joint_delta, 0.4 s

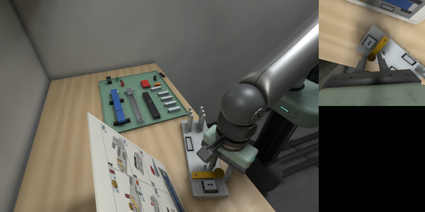R joints -48 48 -34 85 30 56 164, 569 263 45, -1 0 -100, 37 -93 0, 34. Torso joints 486. Camera 801 447 469, -26 -74 -62, -94 35 -2

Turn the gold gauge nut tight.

R538481563504445478262500
